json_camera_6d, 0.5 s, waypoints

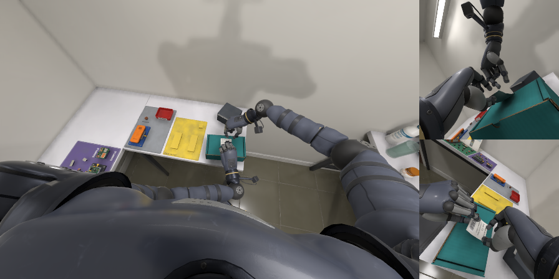R 111 -16 730, -4 60 80, -98 -16 7, 10, tips 15 29 124, 15 64 126, 6 44 74, -10 40 66, -22 39 60. L 88 30 712, -19 -52 83, 2 85 53, 6, tips 15 -31 124, 15 -62 125, 6 -44 74, -10 -40 66, -21 -39 59. Base. Head 12 62. Camera 767, 0 -46 -89
{"right": {"position": [0.111, -0.016, 0.730], "rotation": [-0.172, 0.781, -0.600, -0.984, -0.164, 0.068], "gripper": 0.010, "thumb": [0.015, 0.029, 0.124], "index": [0.015, 0.064, 0.126], "middle": [0.006, 0.044, 0.074], "ring": [-0.010, 0.040, 0.066], "little": [-0.022, 0.039, 0.060]}, "left": {"position": [0.088, 0.030, 0.712], "rotation": [0.982, -0.113, 0.152, 0.016, 0.848, 0.530], "gripper": 0.006, "thumb": [0.015, -0.031, 0.124], "index": [0.015, -0.062, 0.125], "middle": [0.006, -0.044, 0.074], "ring": [-0.010, -0.040, 0.066], "little": [-0.021, -0.039, 0.059]}, "base": [0.000, 0.000, 0.000], "head": [0.214, 1.089]}

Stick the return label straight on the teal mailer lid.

{"right": {"position": [0.092, -0.010, 0.745], "rotation": [-0.173, 0.782, -0.598, -0.984, -0.166, 0.068], "gripper": 0.010, "thumb": [0.015, 0.028, 0.124], "index": [0.014, 0.065, 0.125], "middle": [0.006, 0.044, 0.074], "ring": [-0.010, 0.040, 0.066], "little": [-0.021, 0.039, 0.060]}, "left": {"position": [0.088, 0.044, 0.724], "rotation": [0.982, -0.113, 0.151, 0.017, 0.850, 0.527], "gripper": 0.006, "thumb": [0.014, -0.032, 0.125], "index": [0.015, -0.062, 0.125], "middle": [0.006, -0.044, 0.074], "ring": [-0.010, -0.040, 0.066], "little": [-0.021, -0.039, 0.059]}, "base": [0.000, 0.000, 0.000], "head": [0.213, 1.089]}
